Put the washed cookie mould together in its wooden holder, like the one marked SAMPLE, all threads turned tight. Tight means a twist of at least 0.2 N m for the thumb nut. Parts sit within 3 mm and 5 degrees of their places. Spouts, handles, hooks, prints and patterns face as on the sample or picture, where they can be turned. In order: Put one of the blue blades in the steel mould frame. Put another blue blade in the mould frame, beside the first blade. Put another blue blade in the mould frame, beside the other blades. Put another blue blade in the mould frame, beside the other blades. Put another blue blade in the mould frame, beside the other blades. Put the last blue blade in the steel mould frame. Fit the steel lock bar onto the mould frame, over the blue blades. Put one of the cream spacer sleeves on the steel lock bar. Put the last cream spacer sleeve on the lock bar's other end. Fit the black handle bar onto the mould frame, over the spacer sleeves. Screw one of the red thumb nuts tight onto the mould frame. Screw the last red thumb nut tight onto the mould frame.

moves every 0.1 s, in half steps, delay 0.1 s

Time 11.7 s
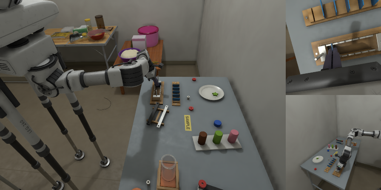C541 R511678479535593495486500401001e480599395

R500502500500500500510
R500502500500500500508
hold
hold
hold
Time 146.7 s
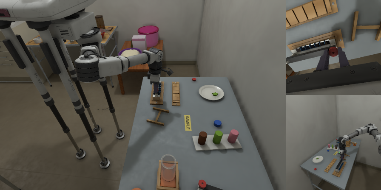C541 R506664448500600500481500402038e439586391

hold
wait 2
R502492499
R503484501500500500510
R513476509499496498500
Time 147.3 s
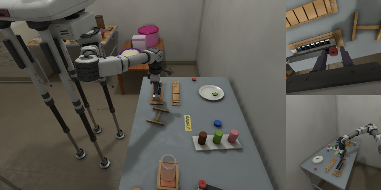C541 R507662448500600500481500402038e439585392

R530476519500490500500
R553488534500480500500
R573502546500474500500
R584512556500470500500
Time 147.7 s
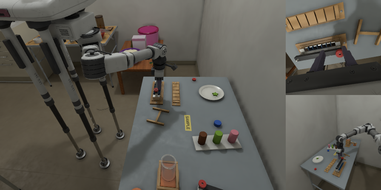C541 R518660456500600500495500400048e450585395

R590514558500468500500
R590514560500466500500
R590514560500466500500
R590512560499468498500
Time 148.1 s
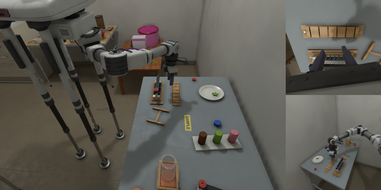C541 R534663466499600500516500401048e470589405

R590512558501468497500
R590512558502466499500
R590514558500466500500
R590514560500468500500
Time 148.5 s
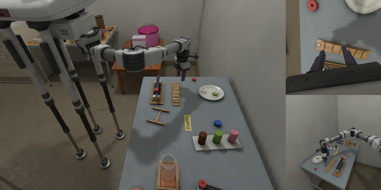C541 R554666480499600500541500409048e486594418

R590512560499468498500
R587512557501468497500
R581514554501470497500
R566520543500476500500
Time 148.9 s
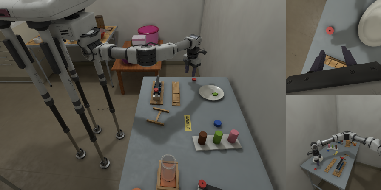C541 R569668490500600500557500418048e499599436

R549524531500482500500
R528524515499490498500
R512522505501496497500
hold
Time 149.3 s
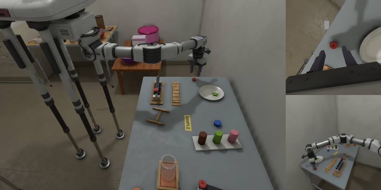C541 R576673494500600500564500423048e503603444

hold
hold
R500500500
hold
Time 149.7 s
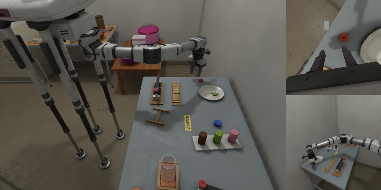C541 R576673494500600500564500423048e503603444

hold
R504500498500498500500
R508500498500494500500
R515498495500490500500
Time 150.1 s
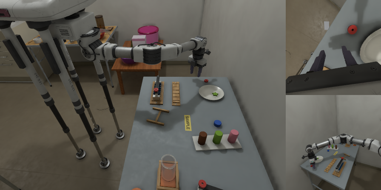C541 R577673494500600500566500425048e503603444

R522498491500486500500
R533498486500480500500
R539498485500476500500
R540498487500476500500
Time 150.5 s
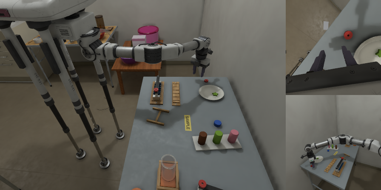C541 R584672491500600500576500435048e504604449

R534498487500480500500
R522500491500486500500
R515502495500492500500
R508502498500496500500
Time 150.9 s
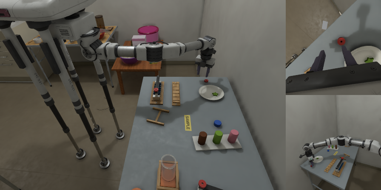C541 R588672490500600500582500442048e506605454

hold
hold
R504506498499498498492
R511512495499496498500
R522524491500490500500
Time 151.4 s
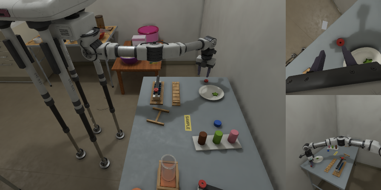C541 R589673489500600500583500444048e506606455

R530532489500488500500
R527540491500490500500
R519538493500494500500
R509532496500496500500
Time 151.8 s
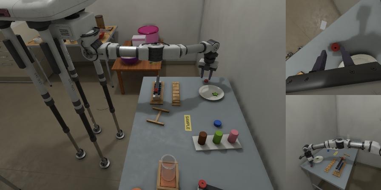C541 R594681488500600500586500449040e508611464

R504522498
R500512500
hold
hold
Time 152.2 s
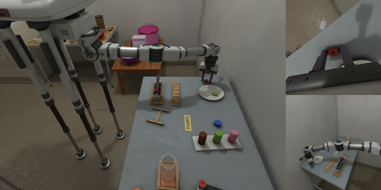C541 R595684488500600500587500450040e508613466

R500500500500500500460
hold
hold
hold
hold
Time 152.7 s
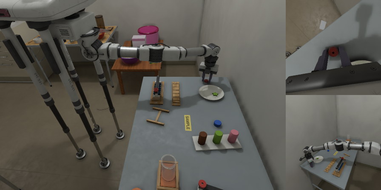C541 R595684488500600500587500450025e508613466

hold
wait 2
R500490500
R498480501
R489466501500496500500
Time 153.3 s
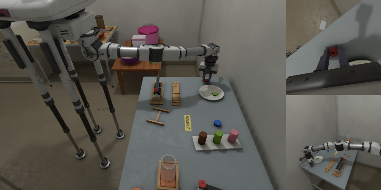C541 R595681488500600500587500450025e508612465

R475460499500490500500
R451462496500480500500
R427472497500470500500
R409478497501464502500
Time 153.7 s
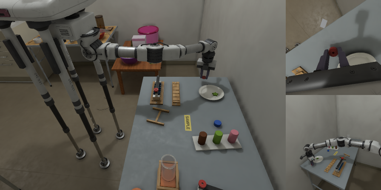C541 R586675487501600499592499462025e505606449

R405478498501462502500
R405476498503462501500
R405476498501462502500
R404476497501462502500
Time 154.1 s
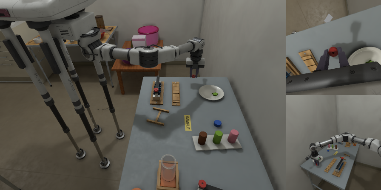C541 R567670487501600500599499487025e496600431

R405476498501462502500
R405476498501462502500
R405476498501462502500
R405476498501462502500
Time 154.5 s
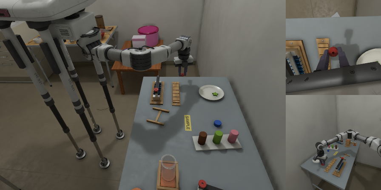C541 R545665486501600500599499517025e487596419

R405476498501462502500e459490458
R406476500501460502500
R407476497501460502500
R410476498501462502500
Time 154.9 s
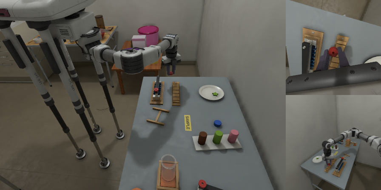C541 R529661486501600500592499539025e478593411

R414478498501466502500
R428488498501470502500
R444500499501476502500
R467510501
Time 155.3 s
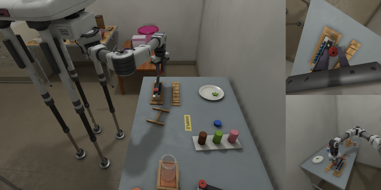C541 R513659485501600500582499558025e471591405

R487516500500494500500
R497512499
R500506500
hold
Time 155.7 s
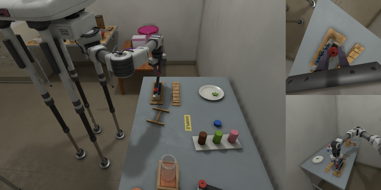C541 R512661485501600500580499560025e471592405

hold
R500502500
R501506502
R501508502
R501508502
R500506500
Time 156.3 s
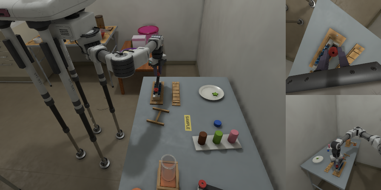C541 R512662485500600500580499560025e471593405

R500506500
R500506500
R500506500
R500506500
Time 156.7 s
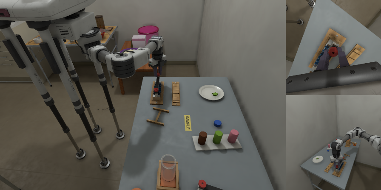C541 R512663485501600500580499560025e471593405

R500506500
hold
R500506500
R500500500
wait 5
R500500500500524500500
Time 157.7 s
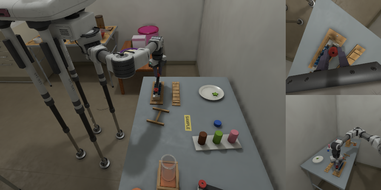C541 R512664485500600500580499560025e472593405

R500500500500550500500
R500500500500580500500
R500502500500598500500
R500502500500608500500
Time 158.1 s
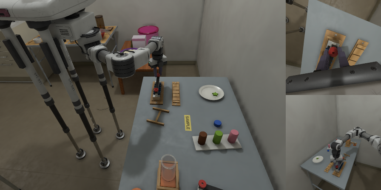C541 R512664485500600500597500524025e471592405

R500502500500610500500
R500502500498610501500
R500502500498610501500
R500502500500610500500
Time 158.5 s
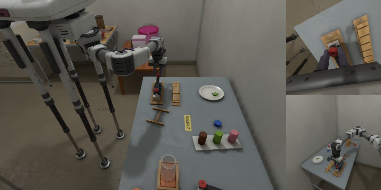C541 R512664485500600500587500451025e472589406

R502502499499610498500
R502502499499610498500
R502502499498612501500e501492502
R500502500498612501500
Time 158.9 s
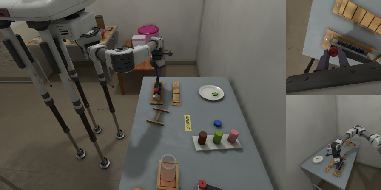C541 R512664485500600500529500404025e472587406

R500502500498610501500
R502502499497610499500
R502502499497610499500
R502502499498612501500
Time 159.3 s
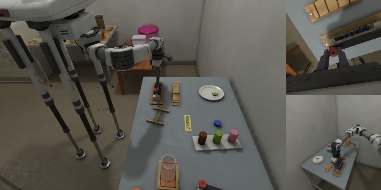C541 R512664485500600500446500416025e472584407

R500502500500612500500e498488501
R499502498500610500500
R499502498498608501500
R500502500498596501500
